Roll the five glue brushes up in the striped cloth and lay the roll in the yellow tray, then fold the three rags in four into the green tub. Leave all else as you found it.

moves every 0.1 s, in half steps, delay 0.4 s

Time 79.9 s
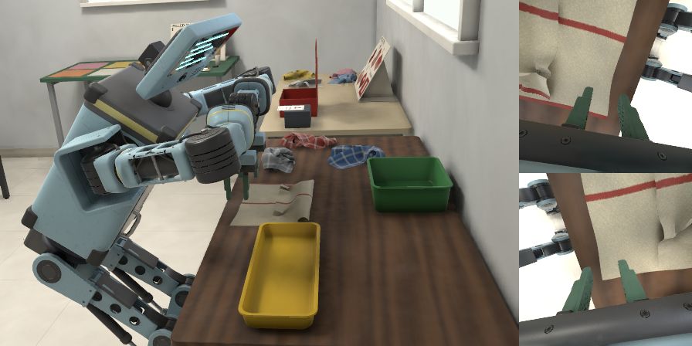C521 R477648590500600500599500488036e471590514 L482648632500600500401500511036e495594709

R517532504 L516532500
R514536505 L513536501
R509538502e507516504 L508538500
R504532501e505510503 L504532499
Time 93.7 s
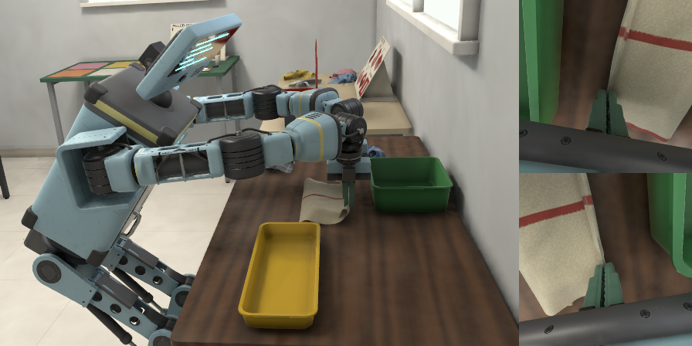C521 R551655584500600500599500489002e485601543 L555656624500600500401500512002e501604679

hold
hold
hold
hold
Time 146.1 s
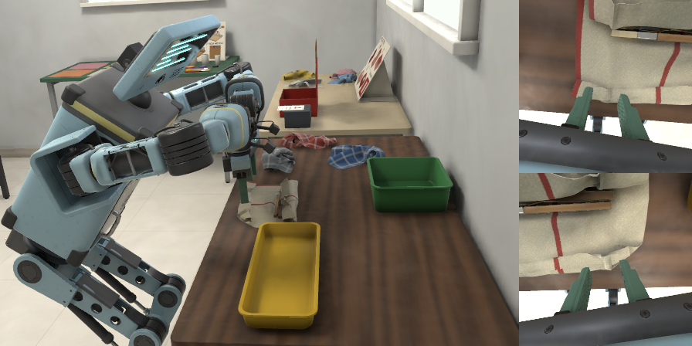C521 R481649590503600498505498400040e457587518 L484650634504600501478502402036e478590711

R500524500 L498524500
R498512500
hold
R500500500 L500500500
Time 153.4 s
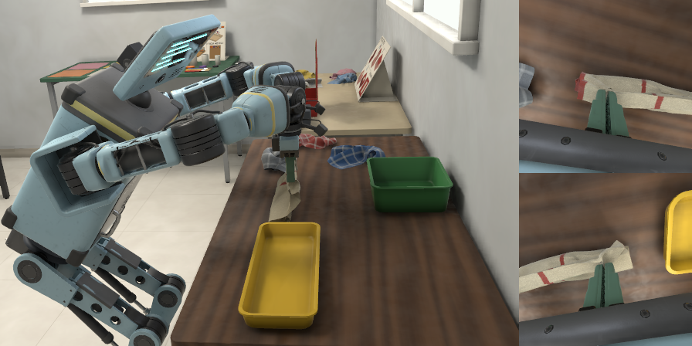C521 R514637587500600500494500400002e463586529 L517636630500600500489500401003e482588699

R514532499 L514532497e506516490
R510534498 L510534498
R506534499 L506534501
R504528499 L504530501
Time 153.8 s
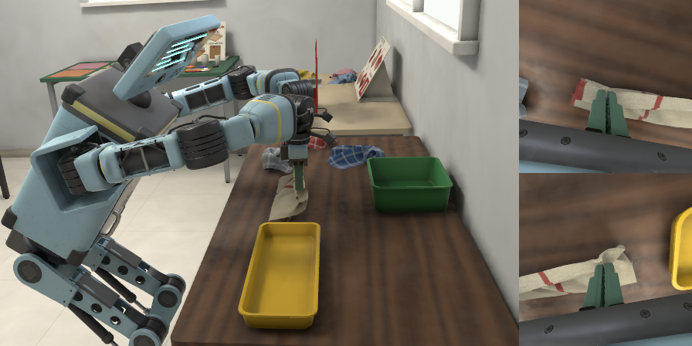C521 R519643586500600500494500400002e465590532 L522642629500600500489500401003e483591696

R502520500 L502522500
R500512500 L500510500
hold
hold
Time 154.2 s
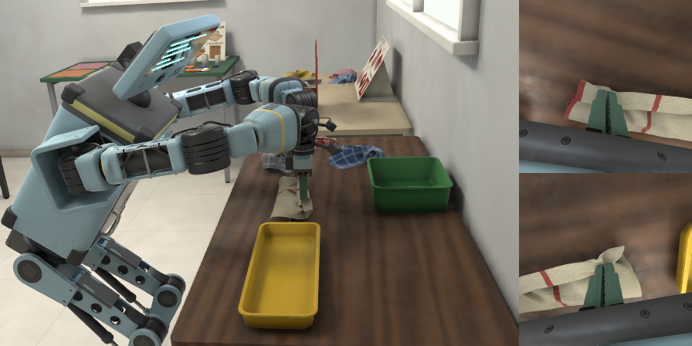C521 R521650586500600500494500400002e466594532 L524649629500600500489500401003e484595695

hold
R502510501 L502510500
R504520501 L502520500500502500500
R504526501 L504526499
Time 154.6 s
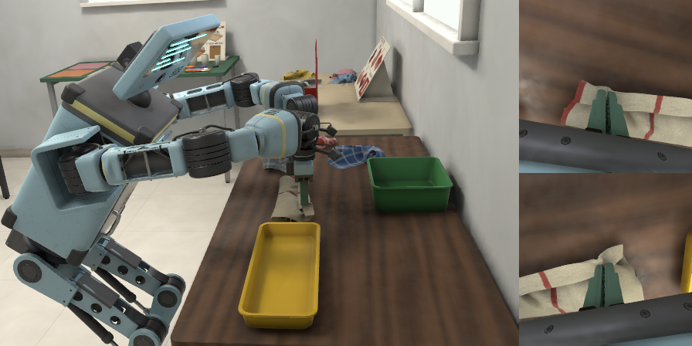C521 R522653586500600500494500400002e466595532 L524652629500600500489500401003e484596695

R504522501 L504522499
R502514500 L502514500
hold
hold
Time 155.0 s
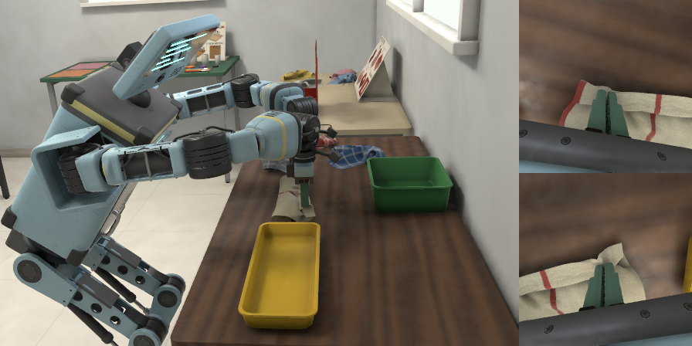C521 R522655586500600500494500400002e466596533 L524654629500600500488500401003e484598695

hold
hold
R500500500500500502538 L500500500498500500537
hold
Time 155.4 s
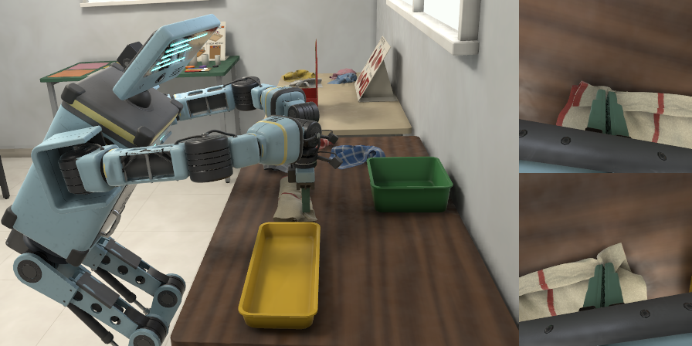C521 R523658586500600500494500400002e467598533 L525657629500600500488500401003e484599695

hold
hold
hold
hold
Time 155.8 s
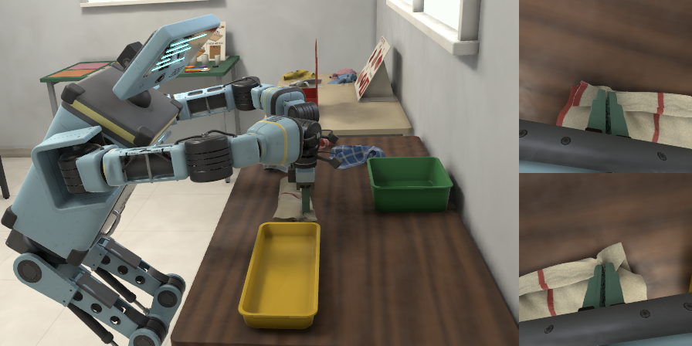C521 R523658586500600500494500400010e467598533 L525657629500600500488500401007e484599695

hold
hold
R504484499500500498540 L504484501502500501540
R508468498 L508468500
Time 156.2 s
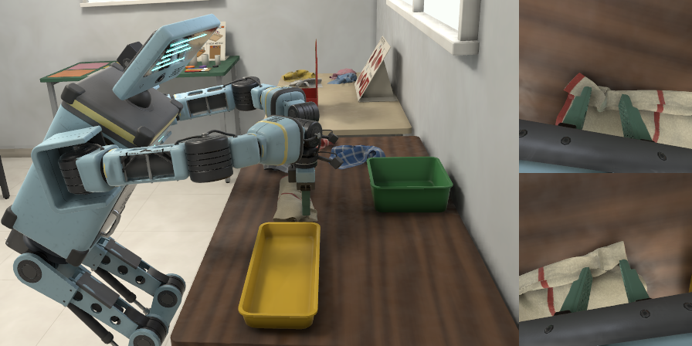C521 R523658586499600500494500400040e467598533 L525657629500600499488499401040e484600695

R507454496500496500500e495474505 L507456503500504500500e499474494
R503454495500490500500e495470503 L503456505500510500500
R499464496500480498500e495480497 L501466506502520500500
R495478497500472500500 L497480505502530500500
R495488497500468500500 L495488503500534500500
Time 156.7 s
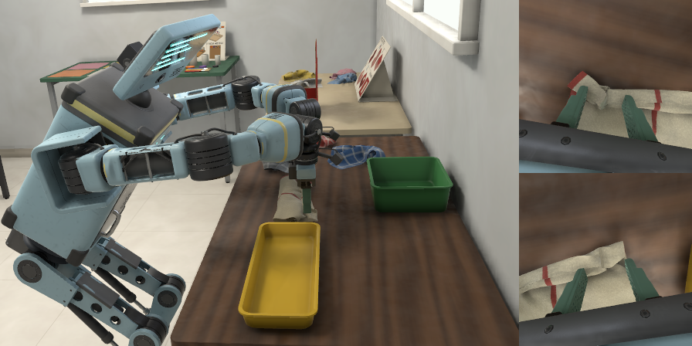C521 R524654586500600500494500400061e467597533 L526654629499600500488500401057e484598694

R493490497500466500500 L493490506500536500500
R491488498500466500500 L493488506500536500500
R491488496500468500500 L491488504500534500500
R489490496500468500500 L491490504500534502500
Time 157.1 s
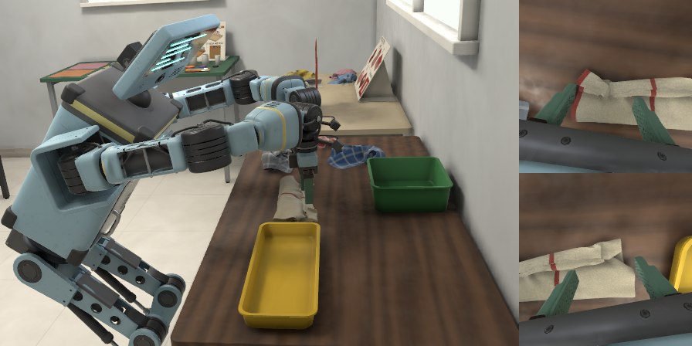C521 R523647585500600500507500400080e466593533 L526647630500600501474501404080e484594694

R489490498500468500500 L491490504500534502500
R488490501500468500500e497492495 L491490504500536500500
R488492503498468500500e495490497 L490492502500536500500e498492509
R488494503498468500500 L488494501500534500500
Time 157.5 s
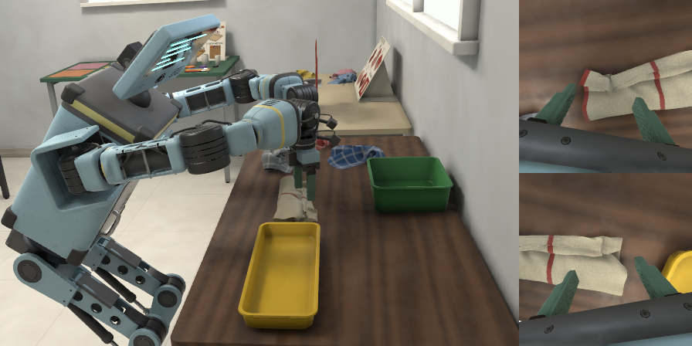C521 R522644584500600500532500405080e465592532 L524644631500600501449501414080e483594696

R487496505500466500500 L487496499500534500500
R487498505500466500500 L487498497500536502500
R487496507500466500500 L487496497500536502500
R486498510500466500500 L486498495500534500500
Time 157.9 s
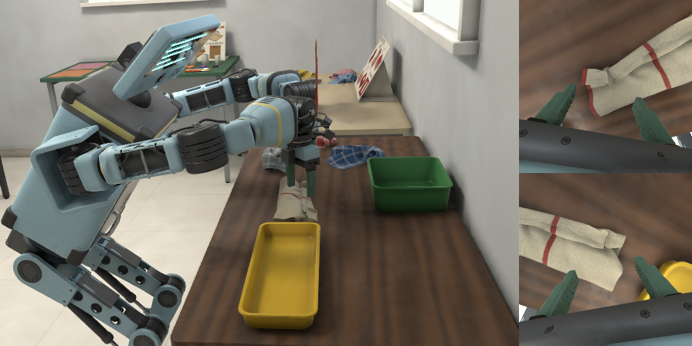C521 R519642584500600500554500416080e464591530 L522642632500600501428500431080e483593698

R486500510500464500500 L486500495500534500500
R486500511500464500500 L485500495500534500500
R487502513500466500500e498496500 L484500493500534500500e499494502
R485502514500466500500 L486502491500534500500
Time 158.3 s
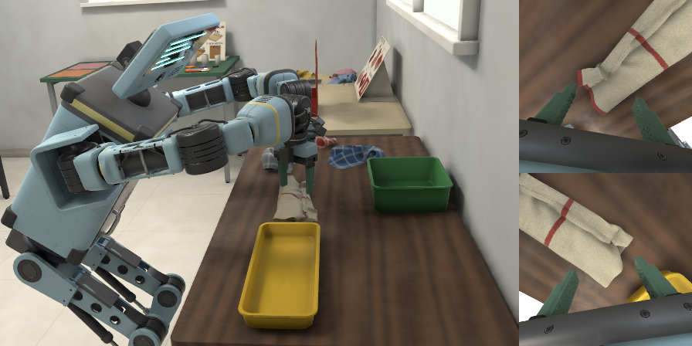C521 R516641585500600500574500432080e464591529 L519641631500600501412500452080e483593699

R485500514500466500500 L484502492500536502500
R485502514500466500500 L484500492500536502500
R485504514500466500500 L486502493500534500500
R488502511500472500500 L488502495500526500500
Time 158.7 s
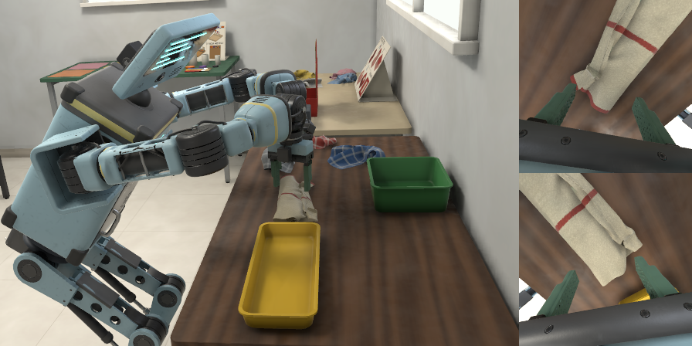C521 R513642588500600500589500454080e464592529 L516641630500600501403500476080e483593700

R492500508500480500500 L491502496500518500500
R497500503500490500500 L495500497500510500500
hold
R500500500
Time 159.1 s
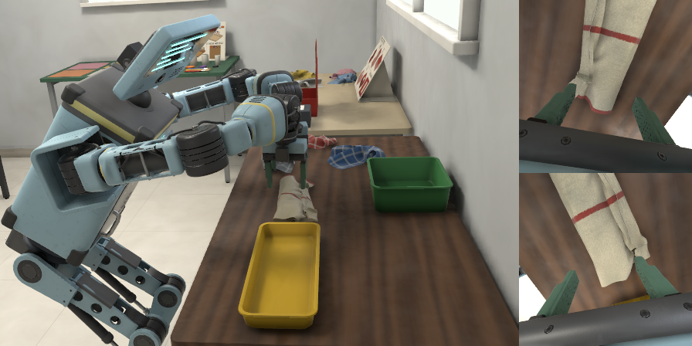C521 R510642591500600500598500479080e464592529 L513642628500600501400500503080e483594699

hold
R500500500500500500493 L500502500500500500493
R502506500500498498500 L499506496500498498500
R502514500 L498514492
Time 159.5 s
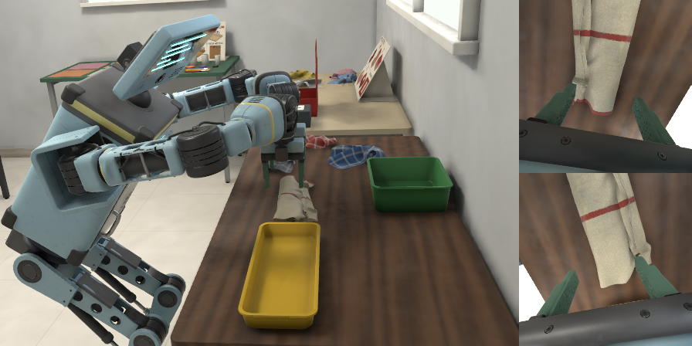C521 R509642592500600500599500488080e464593529 L512642628500600501401500512080e483594699

R501522498499496496500 L499522488499496496500
R501526498501494494500e498504492 L498526484496494493500
R502530500500494492500 L498530484496494493500
R502530500498494492500 L497532488499496494500e501508498
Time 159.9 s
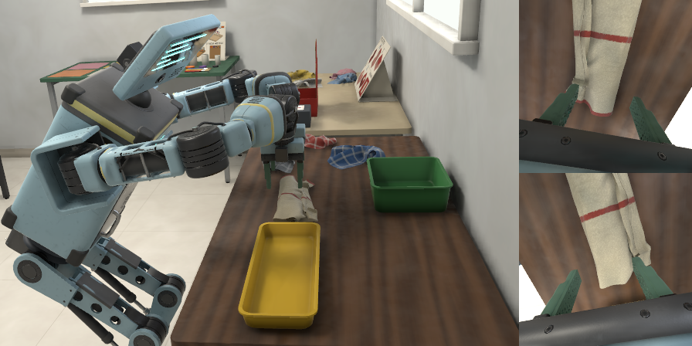C521 R509643592501600500599499489073e464593529 L512643627501600501401501511073e483595699

R502534500 L498532492499498496500e501506498
R502534500 L499532494
R500534500 L500534498
R500530500 L502530500
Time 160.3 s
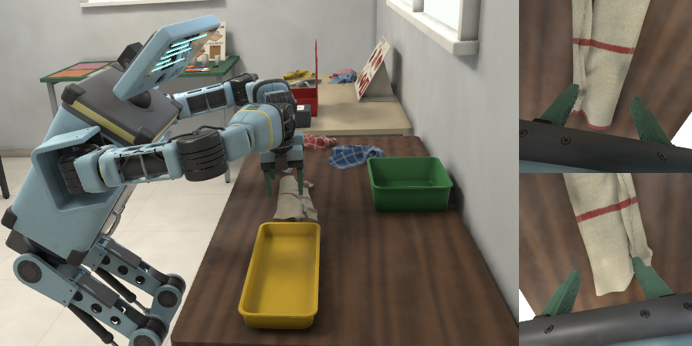C521 R509649592506600499600494493073e464594527 L511649624505600499400505507073e483597698

R500528500 L500526500
R500520500 L500518500
R500510500
L500502500
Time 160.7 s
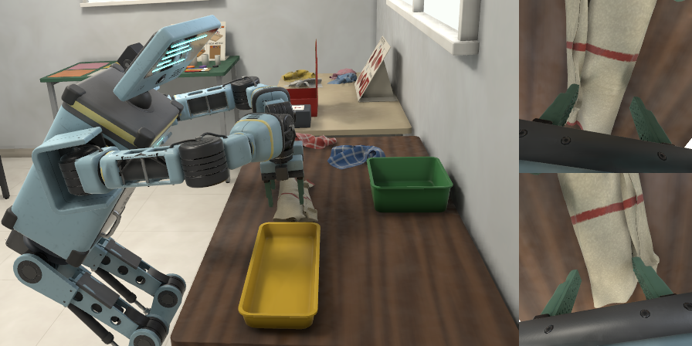C521 R510656592507600499600493494073e465598527 L511656623506600499400506506073e484600698

hold
hold
R500502500 L500502500
R500504500 L500504500
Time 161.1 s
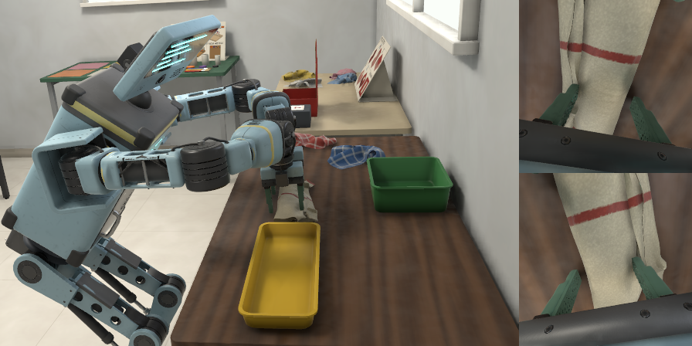C521 R510660591507600499600493494073e465601527 L511659623506600499400506506073e484602698

R500504500 L500504500
R500504500 L500504500
R500504500 L500506500
R500506500 L500506500
R502506500 L500504500
R502506500 L500504500
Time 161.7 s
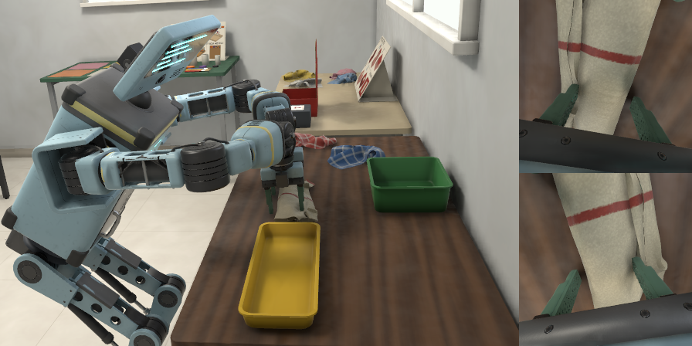C521 R510660591507600499600493494073e465601527 L511660623506600499400506506073e484602698

R500504500 L500504500
R500504500 L500506500
R500506500
hold
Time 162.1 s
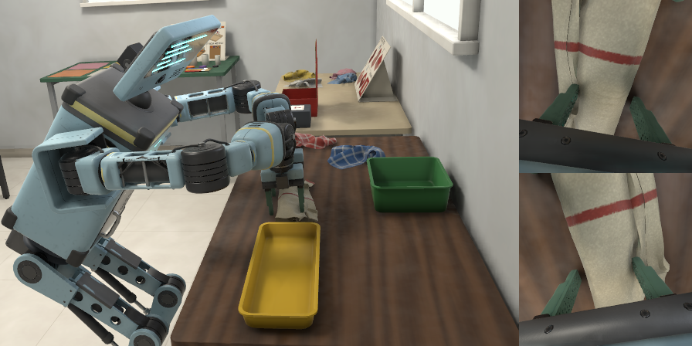C521 R510661591507600499600493494073e465602527 L511661623506600499400506506073e484603698

hold
R500504500502500500492 L502506501500500498492
R502504500 L504504501
R506504499500500500492 L508502500500500498492
R510504498500500500492 L510502500500500500492
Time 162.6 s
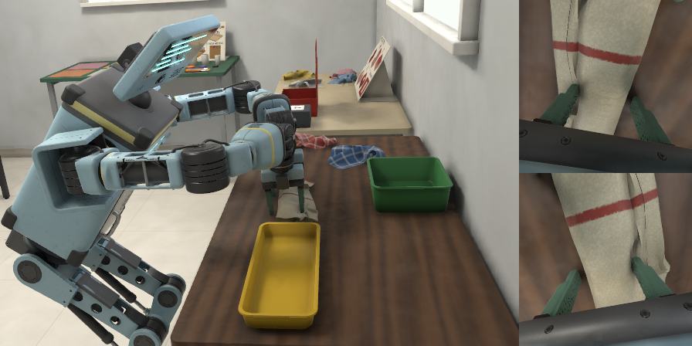C521 R510662591507600499600493494072e465602527 L511661623506600499400506506073e484603698

R508502500500500498492 L508502500500500500492
R508502500500500498492 L506502501500500498492
R506502499500500500492 L506502499500500498492
R500506500 L504502499500500500492
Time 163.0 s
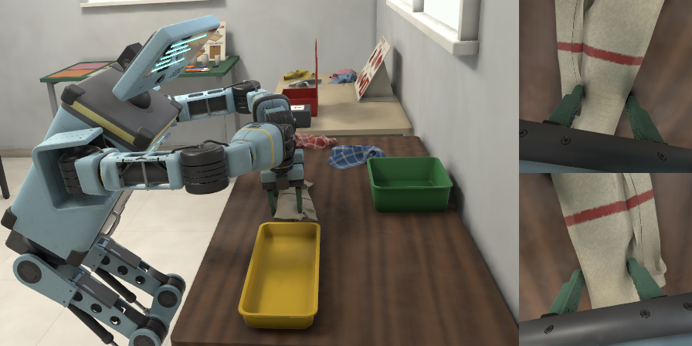C521 R510662591506600500600494494061e465602527 L511661623506600499400506506060e484603698

R498506500500500500492 L500504500500500500492
hold
R496504501499500502492 L500506502500500500492
L500504500
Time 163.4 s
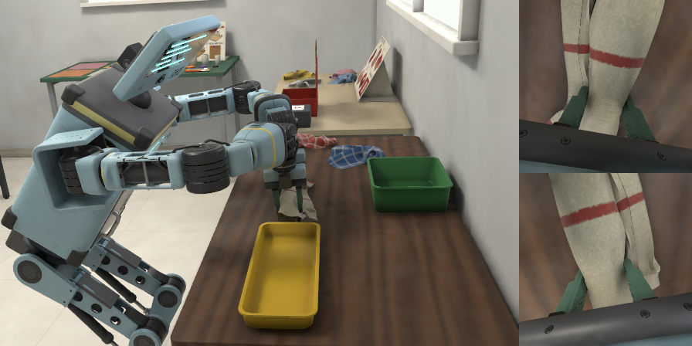C521 R512661591507600500600493494047e465602527 L513661623507600498400507506045e484603698

R498504500500498502492 L500504500502500501492
hold
R496506501500498502492
hold
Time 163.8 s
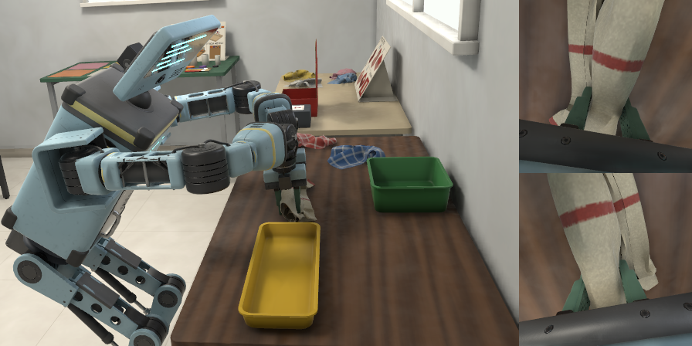C521 R512661591508600499599492493035e465602527 L513661623507600498400507506036e484603698

L498504500500500500492
hold
R496506501500500502492
hold
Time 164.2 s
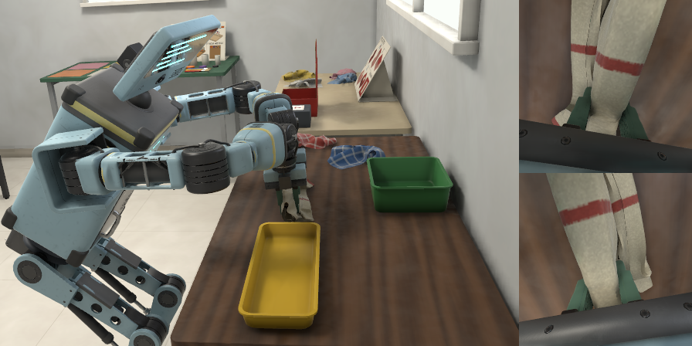C521 R512661591508600499599492493028e465602527 L513661623507600499400507506034e484603697

hold
hold
hold
hold
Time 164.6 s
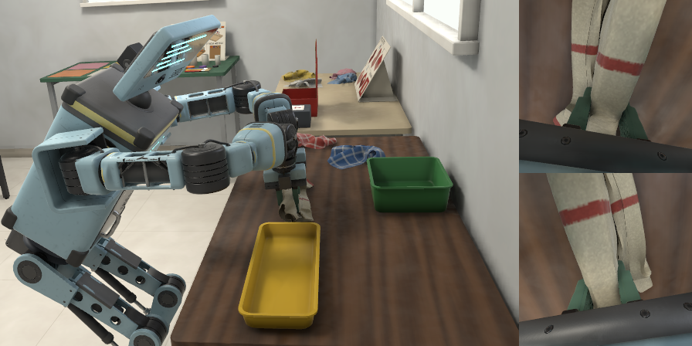C521 R512661591508600500599492493028e465602527 L513660623507600499400508506033e484603697

hold
hold
hold
hold
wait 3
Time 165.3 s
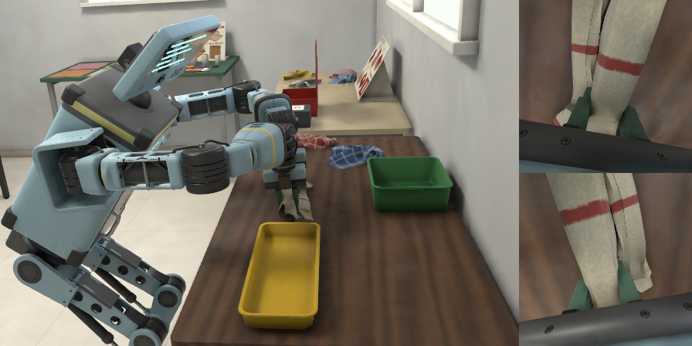C521 R512661591508600500599492493027e465602527 L513660623507600499400507506033e484603697

hold
hold
hold
hold
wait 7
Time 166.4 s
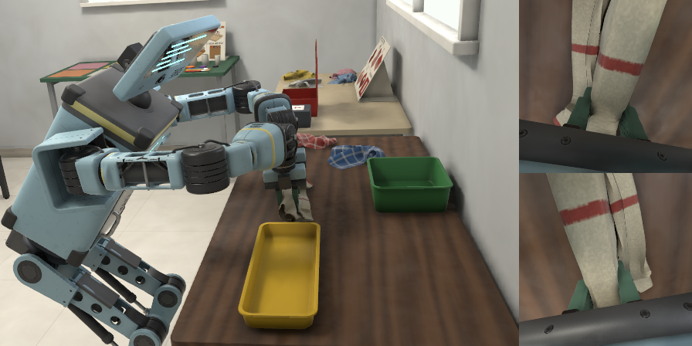C521 R512661591508600500599492493027e465602527 L513660623507600499400507506033e484603697

hold
hold
hold
hold
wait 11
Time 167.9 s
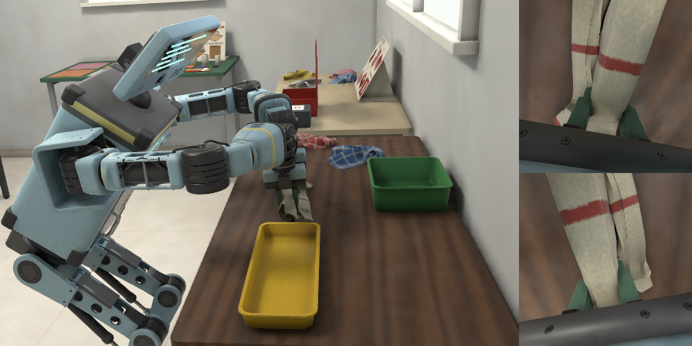C521 R512661591508600500599492493027e465602527 L513660623507600499400507506033e484603697

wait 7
R498498500 L500500500
R498488500 L500490500
R500474500 L500476500
R500462500 L500464500
R500458500 L500460500
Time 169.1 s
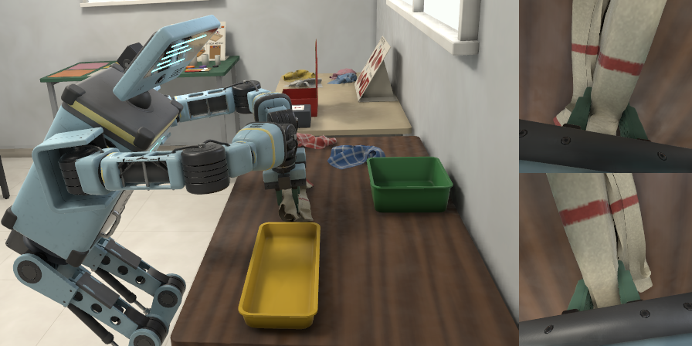C521 R512661591508600500599492493027e465602527 L513660623507600499400507506033e484603697

R500460500500500500492 L500460500
R502460500e497474505 L500460500e499490496
R500460500 L500460500e497474497
R500460500 L500462500e497470497
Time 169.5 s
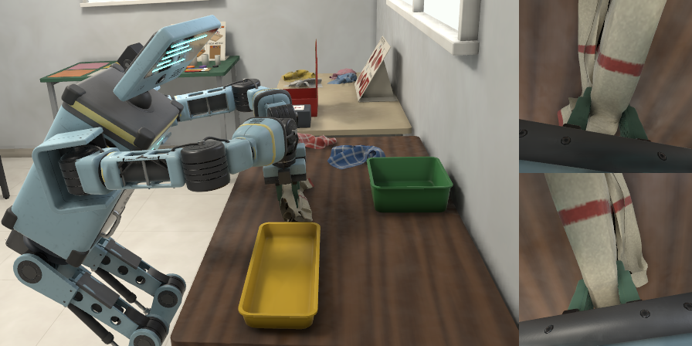C521 R512657591507600499600493493026e465600527 L513656623507600499400507506033e484601697

R500462500 L500464500500500502500e495476497
R502458501 L502458500
R500462502 L500462502
R500460500 L500460500
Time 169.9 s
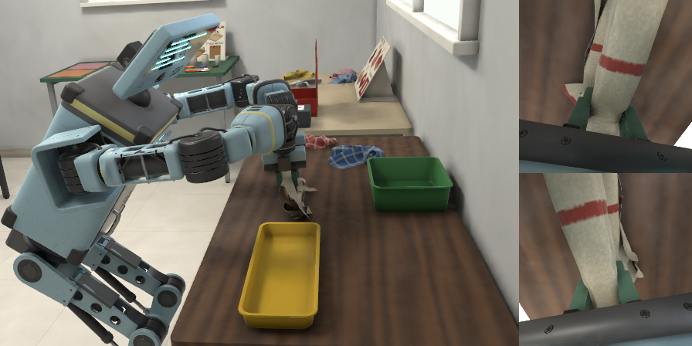C521 R512648591507600499600493493026e464595528 L513647623507600499400507506033e484596697

R500462500 L500462500
R500468500 L500470500
R502476500 L500478500
L500488500
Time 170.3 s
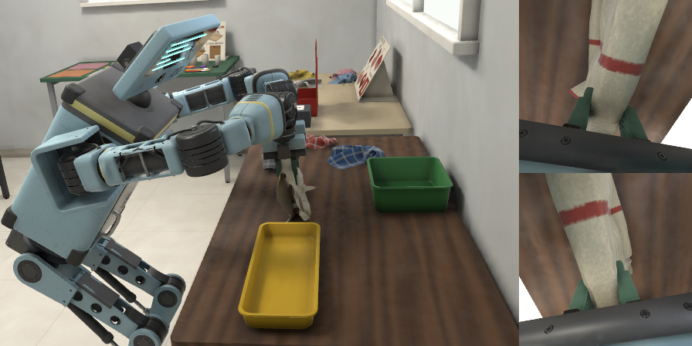C521 R512639591507600499600493493026e464592529 L513639623507600499400507506033e483592696

R500496500
hold
hold
hold
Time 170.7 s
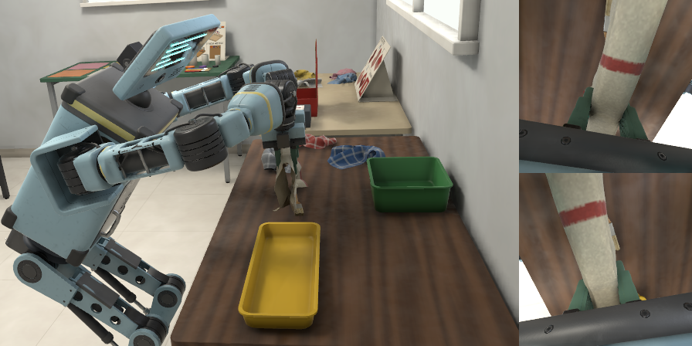C521 R512632591507600499600493493026e463589530 L513632623507600499400507506033e482589696

hold
hold
hold
hold
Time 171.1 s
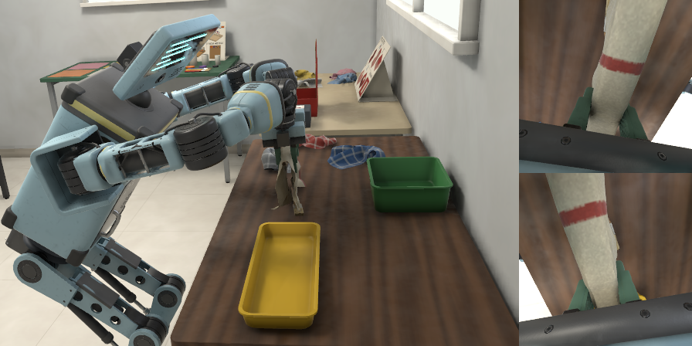C521 R512632591507600499600493493026e463588530 L513631623507600499400507506033e482589696

hold
hold
hold
hold
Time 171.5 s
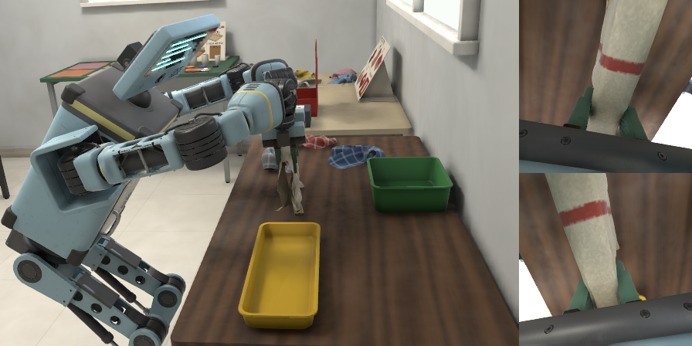C521 R512632591507600499600493493026e463588530 L513631623507600499400507506033e482589696

hold
hold
hold
hold
